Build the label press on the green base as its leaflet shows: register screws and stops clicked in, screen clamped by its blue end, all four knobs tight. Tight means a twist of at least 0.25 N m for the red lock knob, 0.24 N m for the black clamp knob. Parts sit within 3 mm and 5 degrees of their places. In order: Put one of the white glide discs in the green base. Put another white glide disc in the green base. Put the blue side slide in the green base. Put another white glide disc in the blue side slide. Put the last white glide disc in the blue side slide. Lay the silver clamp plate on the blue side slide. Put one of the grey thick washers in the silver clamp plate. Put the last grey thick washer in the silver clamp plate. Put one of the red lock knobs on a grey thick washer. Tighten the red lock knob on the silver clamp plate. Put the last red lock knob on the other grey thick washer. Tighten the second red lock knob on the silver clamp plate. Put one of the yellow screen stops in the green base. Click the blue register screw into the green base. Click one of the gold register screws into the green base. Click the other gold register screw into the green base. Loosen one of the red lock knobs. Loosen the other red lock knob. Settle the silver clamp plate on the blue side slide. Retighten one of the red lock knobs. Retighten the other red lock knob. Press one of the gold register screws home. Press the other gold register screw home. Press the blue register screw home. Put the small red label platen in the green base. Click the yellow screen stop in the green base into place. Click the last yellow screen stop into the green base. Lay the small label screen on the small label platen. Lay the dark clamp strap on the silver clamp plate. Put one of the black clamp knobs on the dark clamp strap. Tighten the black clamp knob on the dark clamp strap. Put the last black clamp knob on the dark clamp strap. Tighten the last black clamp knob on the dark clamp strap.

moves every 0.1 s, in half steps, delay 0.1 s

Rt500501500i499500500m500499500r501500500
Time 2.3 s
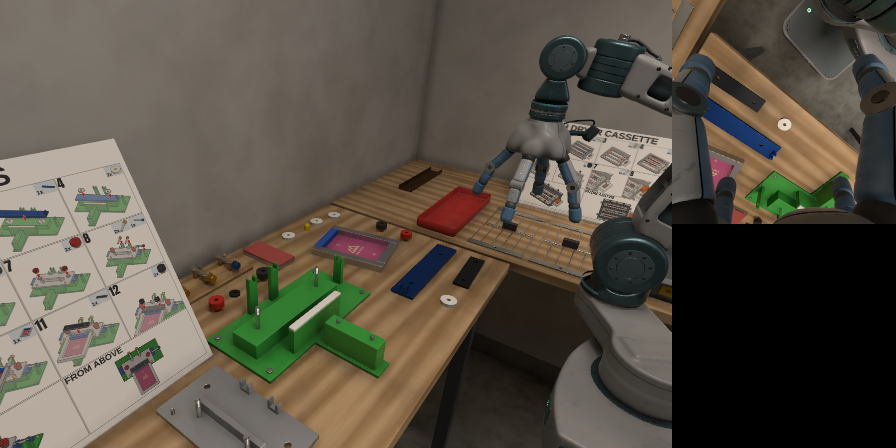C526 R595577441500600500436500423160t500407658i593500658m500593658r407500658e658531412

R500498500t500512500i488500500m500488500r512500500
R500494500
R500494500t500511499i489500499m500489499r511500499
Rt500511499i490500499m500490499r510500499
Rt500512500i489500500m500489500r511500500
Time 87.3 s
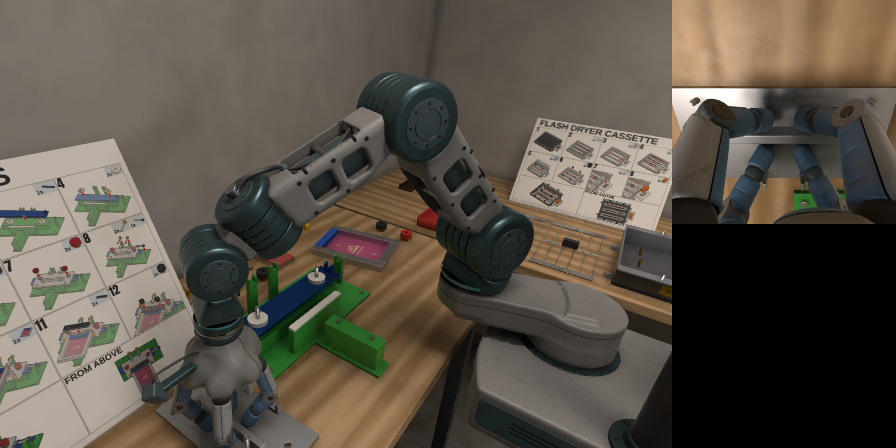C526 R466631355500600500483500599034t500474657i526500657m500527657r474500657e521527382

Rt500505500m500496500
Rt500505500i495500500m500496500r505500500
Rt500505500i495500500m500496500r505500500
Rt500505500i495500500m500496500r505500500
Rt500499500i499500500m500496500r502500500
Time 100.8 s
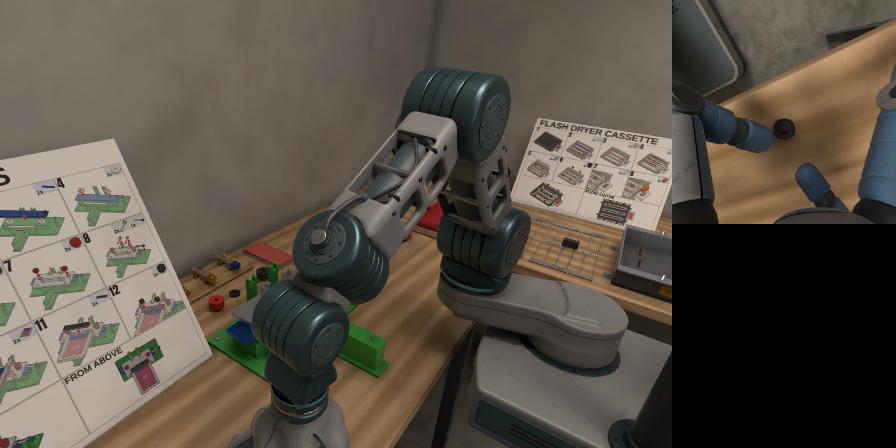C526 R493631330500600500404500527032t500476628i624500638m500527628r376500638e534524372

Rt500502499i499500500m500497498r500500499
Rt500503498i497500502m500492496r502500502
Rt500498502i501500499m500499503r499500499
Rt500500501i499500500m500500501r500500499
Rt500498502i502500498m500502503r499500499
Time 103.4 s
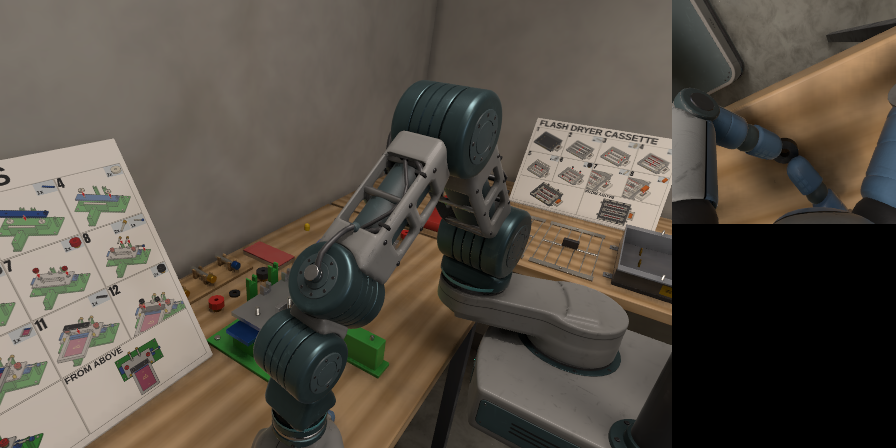C526 R493640330500600500404500527014t500484628i629500633m500517628r371500633e531527369

Rt500501498i493500507m500497497
hold
Ri494500506
hold
hold
R486496515
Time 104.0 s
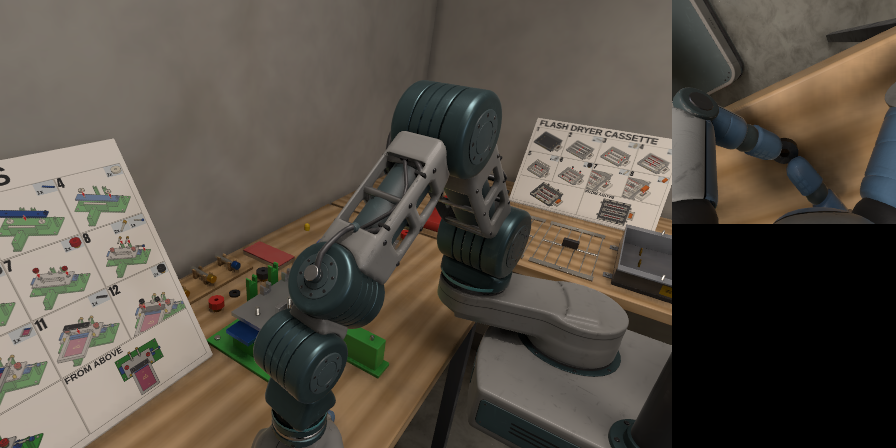C526 R493640330500600500404500527014t500484627i629500633m500517627r370500632e530527369

R469476530500496500500
R452460545500478500500t500502498i494500506m500496497r506500506
R446452551500458500500i494500506r506500506
R449456550500438500500i493500506r507500506
R454464546500426500500i493500506r507500506
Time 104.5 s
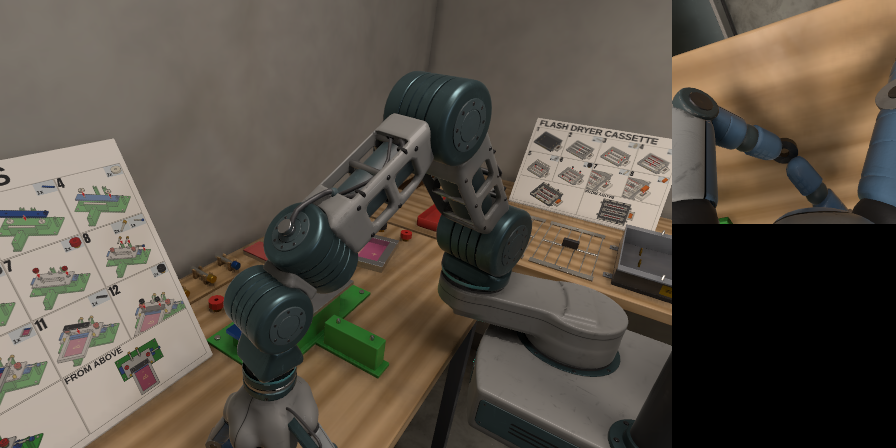C526 R483632339500600500400500506013t500484627i621500641m500517627r379500641e529526376

R461468546500420500500i493500505r507500505
R464468548500418500500i493500505r507500505
R466468557502418501500i493500505r507500505
R467466569502424501500i493500505r507500505
R470464590500450500500i493500505r507500505
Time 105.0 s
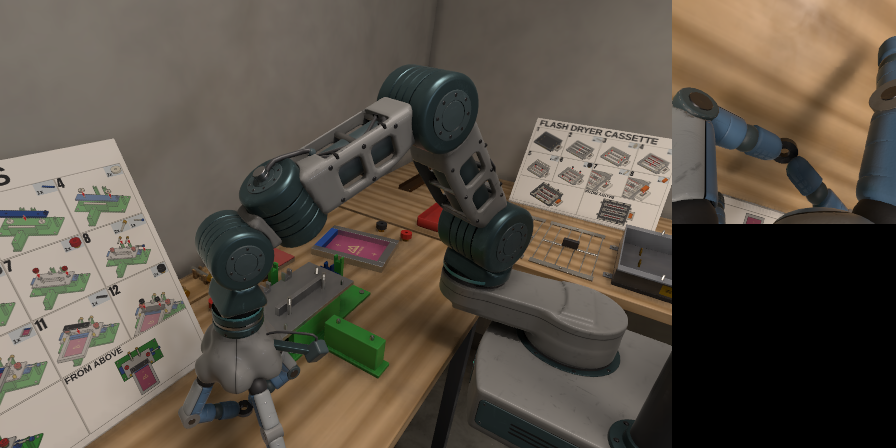C526 R473623353500600500423500436013t500484627i611500649m500517627r389500649e528525385

R473464611500480500500
R485468623i498500501r502500501
R496474624i503500498r497500498
R507480619
R510486609i499500500r501500500
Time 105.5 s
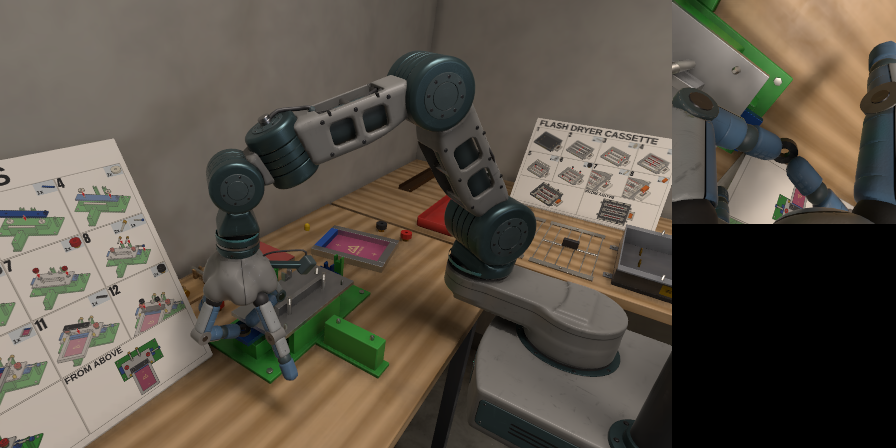C526 R468615383500600499434499425013t500484627i607500652m500517627r393500652e531522401

R513492587i499500501r501500501
R510496561i498500501r502500501
R505498532i498500501r502500501
Ri499500500r501500500
Ri498500501r502500501
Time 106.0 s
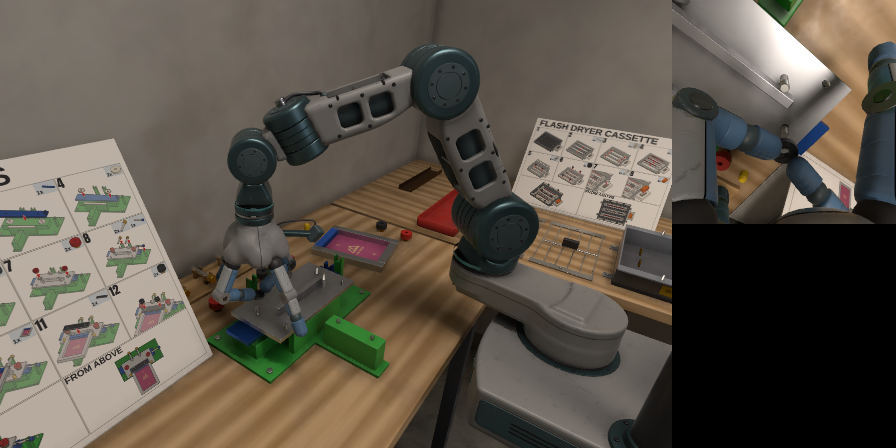C526 R470613401500600499434499425013t500484627i605500653m500517627r395500653e536520411

Ri497500502r503500502
R500502500i496500502r504500502
R501508498
R501516498
R501518498i498500501r502500501
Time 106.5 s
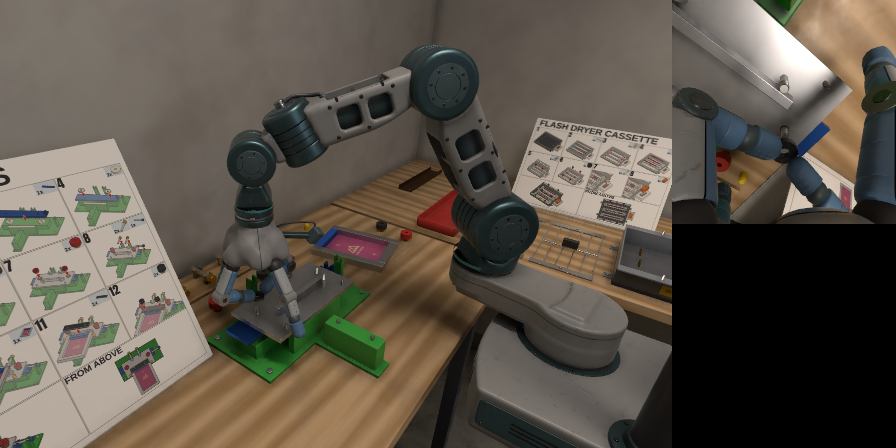C526 R470614400500600500433500425013t500484627i601500655m500517627r399500655e536520411

R500516500
R500512500
R500508500
R500504500
hold
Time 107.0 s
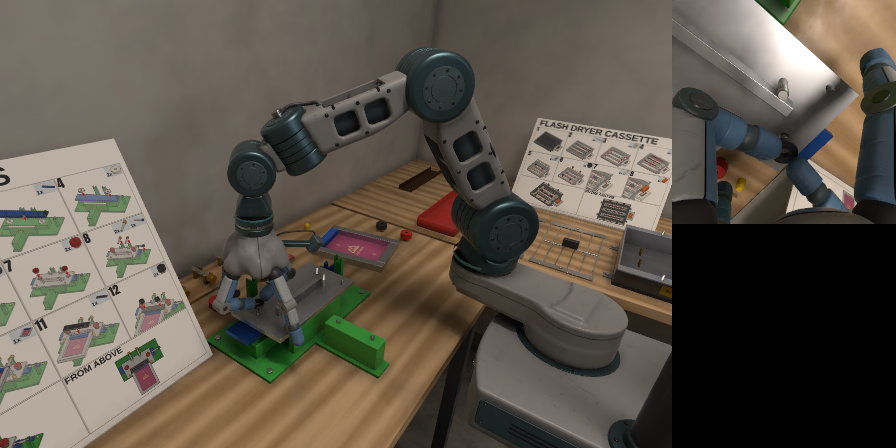C526 R470618400500600500433500425013t500484627i599500655m500517627r401500655e534521410

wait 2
R500504500
R500506500
R500508500
R500508500
R502508501
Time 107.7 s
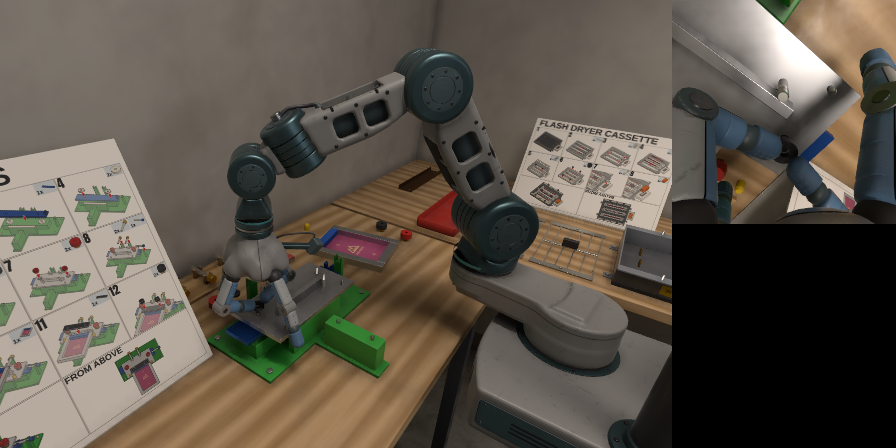C526 R470619400500600500433500425013t500484627i599500655m500517627r401500655e534521410

R502506501
R500504500
hold
hold
hold
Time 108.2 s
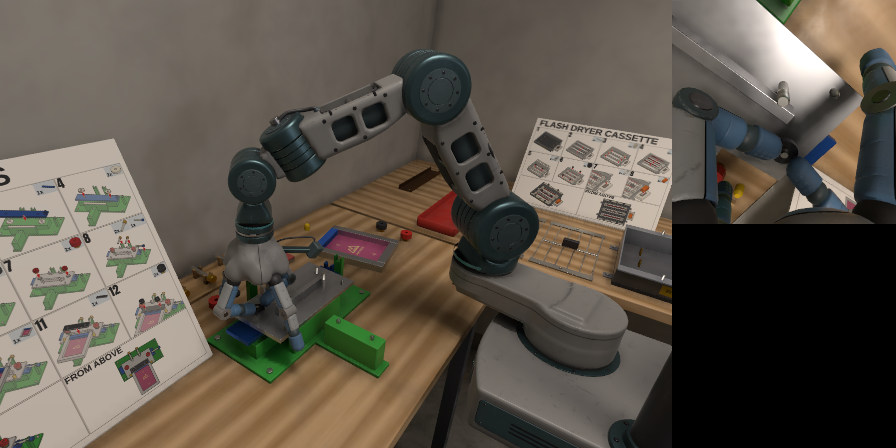C526 R470620400500600500433500425013t500484627i599500655m500517627r401500655e533522410

R500506500
R500512500
R500510500
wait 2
Rt500502499i499500500m500497498r501500500
Rt500501500i499500500m500499500r501500500
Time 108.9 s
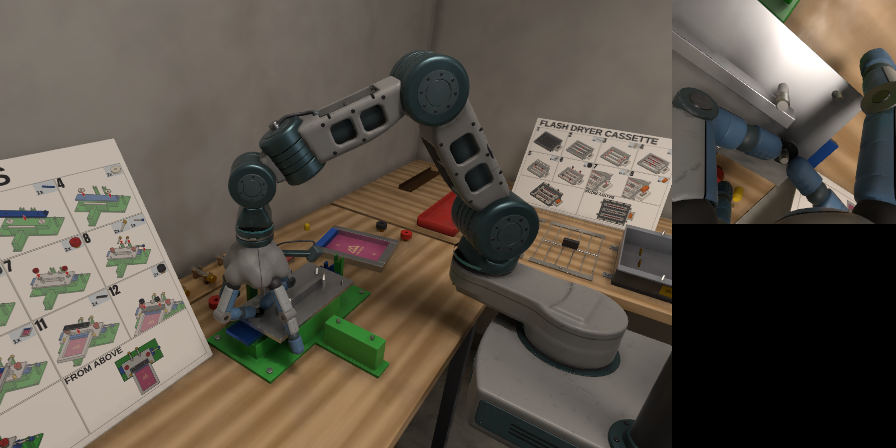C526 R470622400500600500433500425013t500484627i599500655m500517627r401500655e533522410

Rt500499500i501500500m500501500r499500500
Rt500496500i501500500m500503500r499500500
Rt500494500m500506500
Rt500494500i512500493r488500493
Ri518500489r482500489
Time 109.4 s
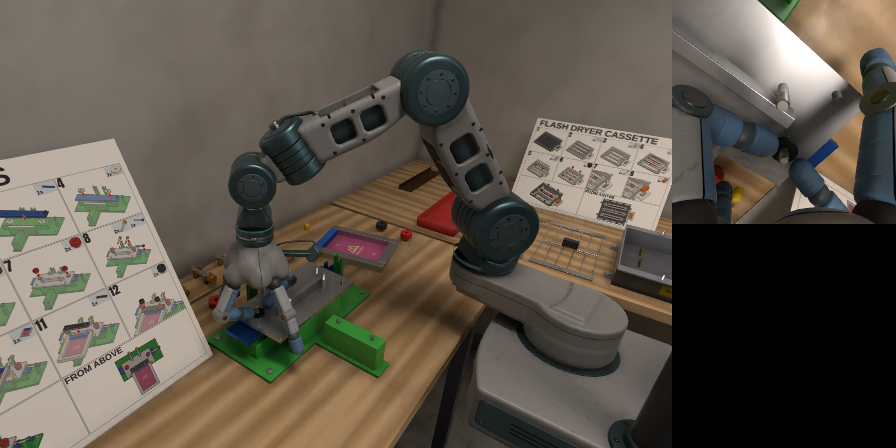C526 R470622400500600500433500425022t500479627i600500655m500520627r400500655e533522410

Ri517500488r483500488
Ri513500490r487500490
Ri507500494r493500494
Ri506500495r494500495
hold
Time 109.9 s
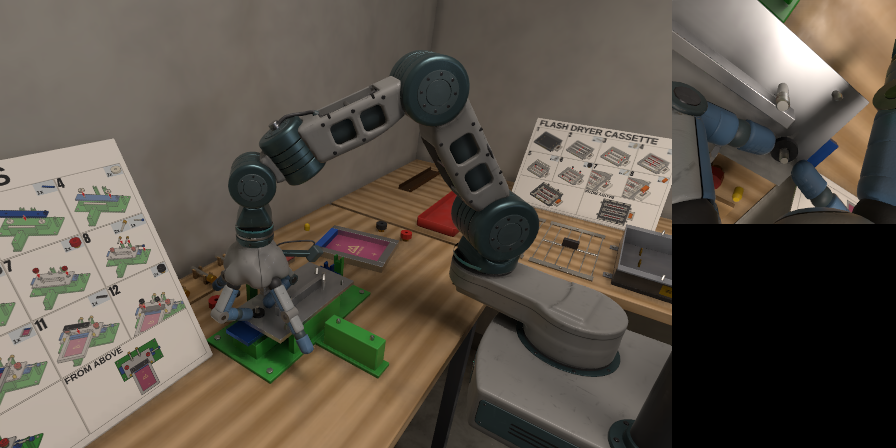C526 R470622400500600500433500425027t500477627i621500641m500523627r379500641e533522410

hold
R500498500
R500494500
R500476500
R501456506
R499436531504510498500
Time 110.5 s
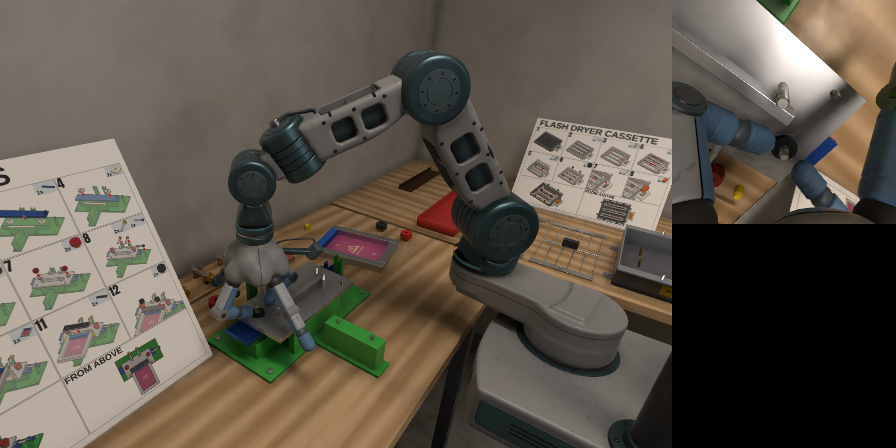C526 R470620400500600500433500425027t500477627i624500639m500523627r376500639e534521410

R497428560507524497500t500504500m500497500
R493440588510544495500t500501500m500498499
R492460609516562494500t500503500m500497500
R491478613519572496500t500501500m500498499
R493488610523576498500t500500501m500500501
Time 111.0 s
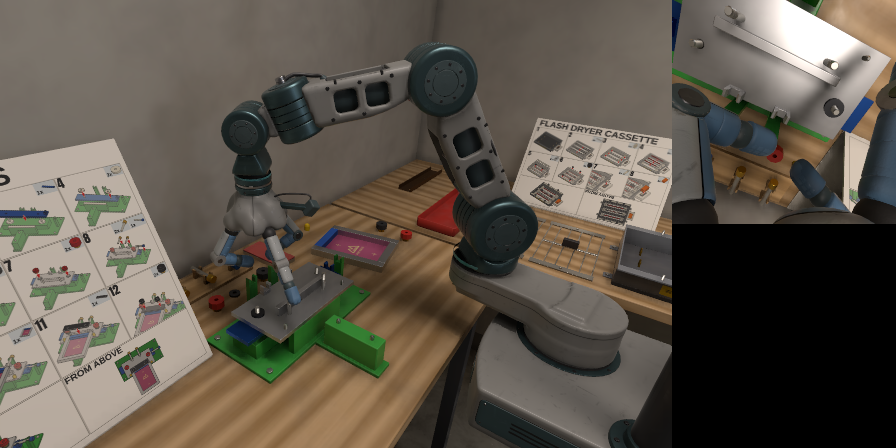C526 R469605418503600507414506449022t500479627i624500639m500521627r376500639e536520414

R495496607524576499500t500501501m500500501
R494502605525576502500
R493510610528574504500t500501500
R494522613530570505500
R495546599527558506500
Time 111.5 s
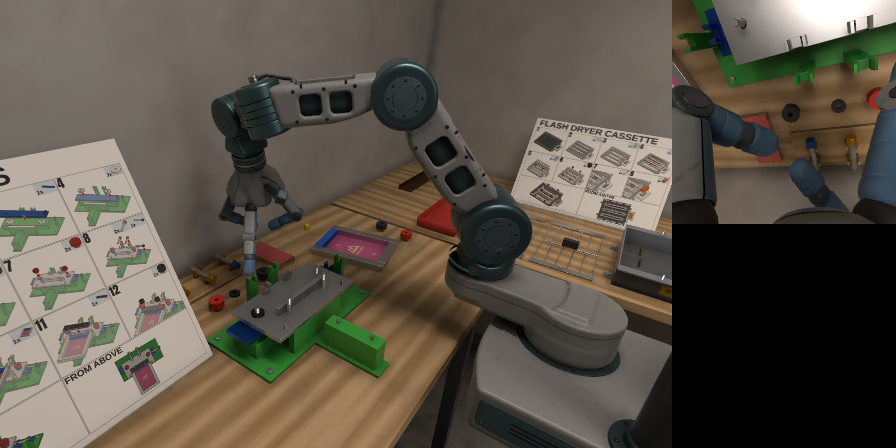C526 R467603448512597521402508517020t500481628i624500639m500520628r376500639e523527415

R496566581520544506500
R499568549512526503500
R500558519e498524522
R499534502e506512513
hold
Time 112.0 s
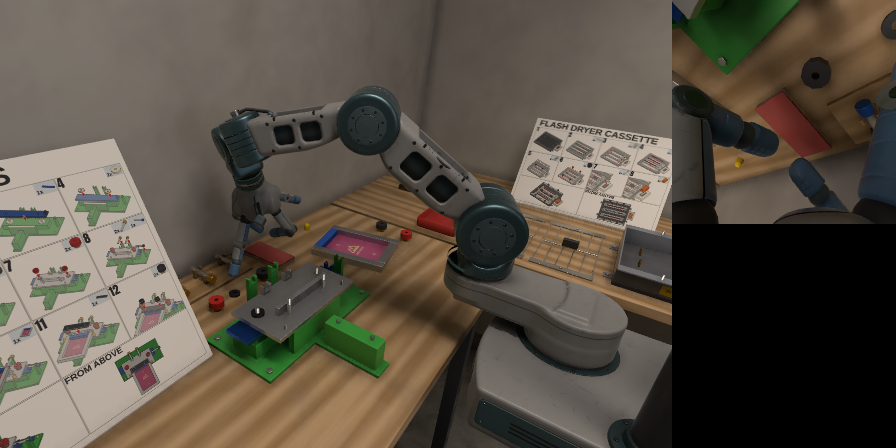C526 R466618465518594529413501550020t500481628i624500639m500520628r376500639e514538421

hold
R498500499
hold
hold
R500512500
R500524500
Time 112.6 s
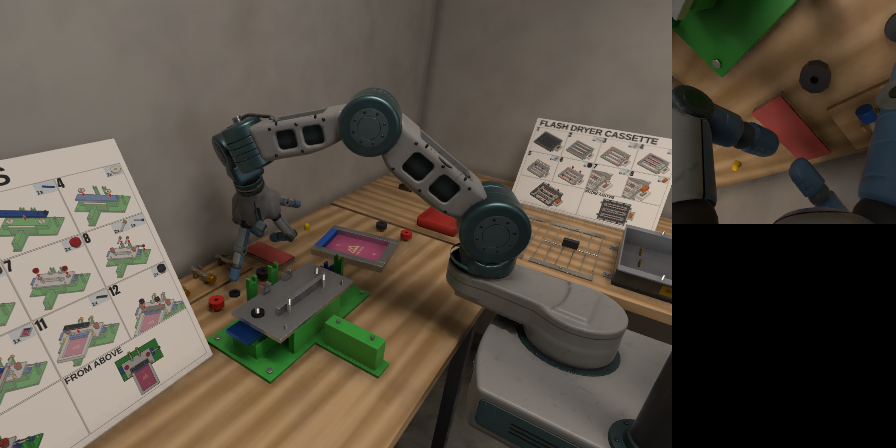C526 R466619465517594529413500549020t500481628i624500639m500520628r376500639e515538422

R500528500
R500522500
R500516500
R500510500
R500506500
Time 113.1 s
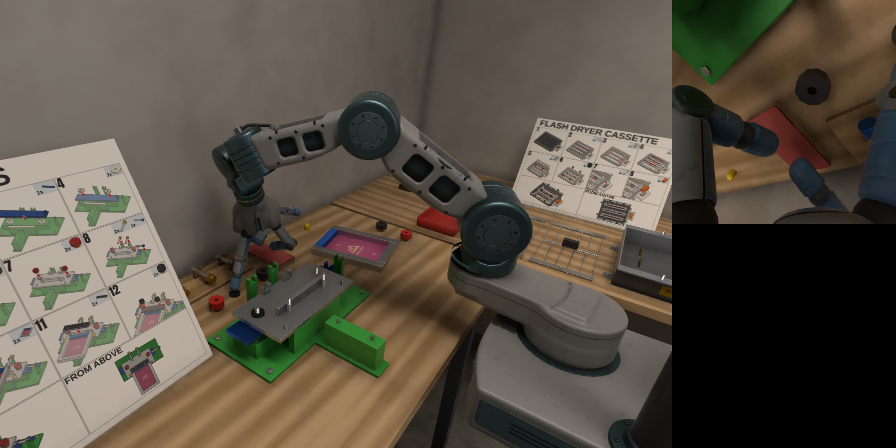C526 R466625465517594529413501549020t500481628i624500639m500520628r376500639e515540423

hold
hold
hold
R500502500
R500506500
R499510502
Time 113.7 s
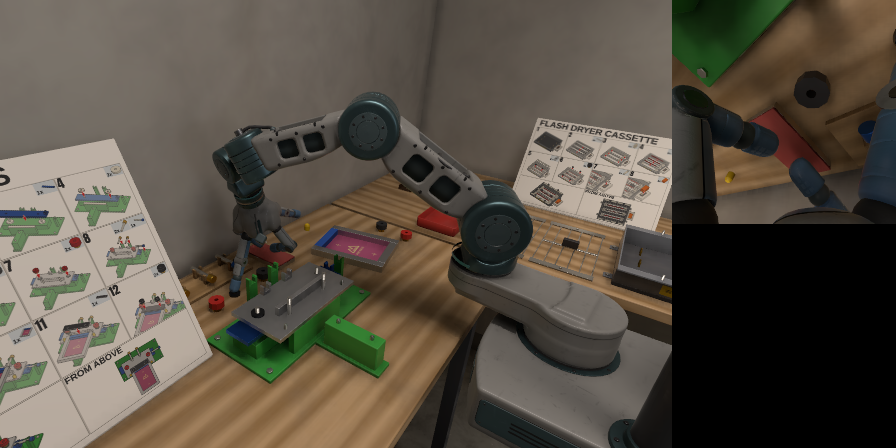C526 R466626465517594529413500549020t500481628i624500639m500520628r376500639e515540423

R499510502
R500510500i501500499
R500500500i501500498
hold
Ri501500499
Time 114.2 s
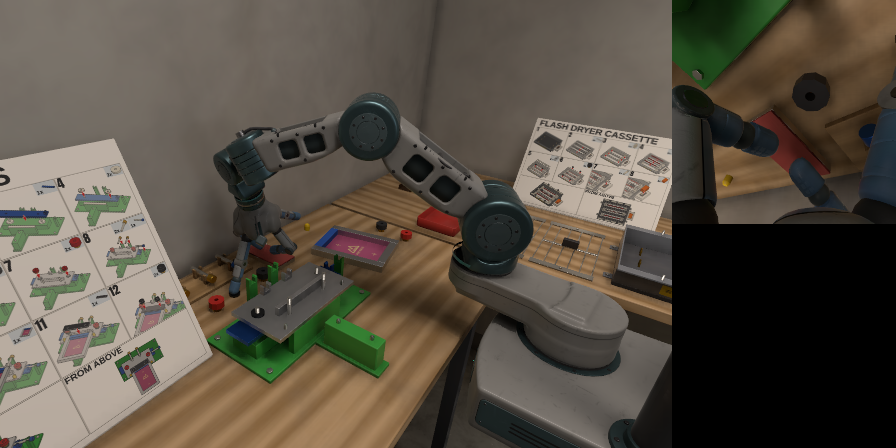C526 R466627465517594529413500549020t500481628i625500637m500520628r376500639e515540424

hold
hold
hold
R511504505
R524508511i499500501
R531508515
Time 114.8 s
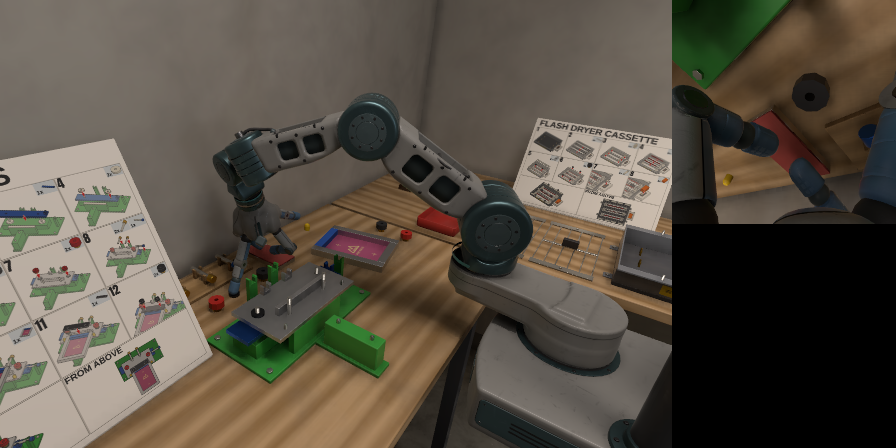C526 R466627465517594529413500549020t500481628i626500636m500520628r376500639e515540424

R529506514
R527504513503500499500i496500503
R529502514i496500504
R529502514i493500506
R529502514i494500505
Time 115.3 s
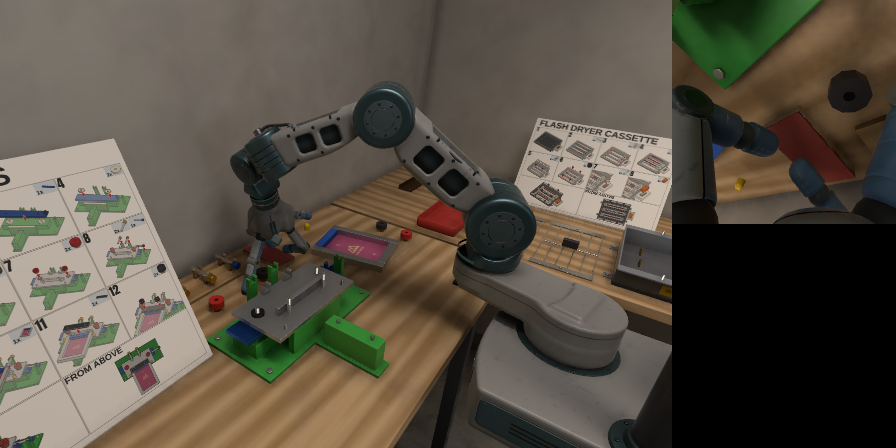C526 R473628469516594529413499550020t500481628i628500634m500520628r376500639e521536428

R529504514i493500506
R529504514
R529504514i494500505
R529504514i493500506
R529504514i493500506
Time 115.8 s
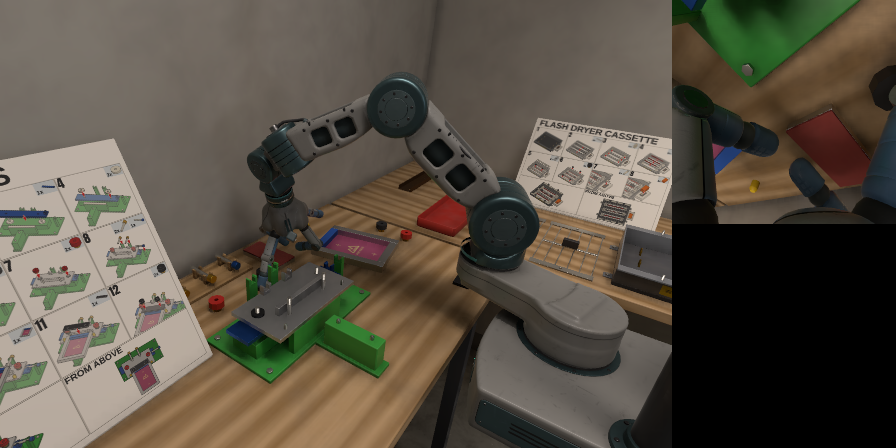C526 R480628472516595529413499550020t500481628i625500636m500520628r376500639e527532431

R528504516i491500508
R520504520
R513504525i493500506
R510504528i492500507
R508504529
